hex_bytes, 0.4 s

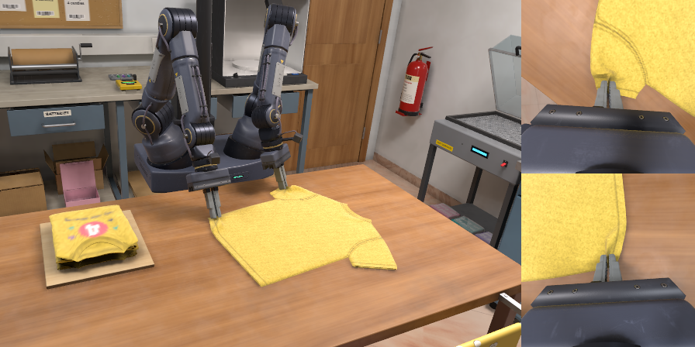R -80 655 1132, 26 86 -44, -86 0 -51, 4. L 115 655 1341, 31 94 -16, -46 0 -89, 4. Base. Camera 672, 3 42 91, 100 -7 0

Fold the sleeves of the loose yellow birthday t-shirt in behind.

8047DE8037FA7F97FFF5A7FE7FC7FA800800801F5F800800800
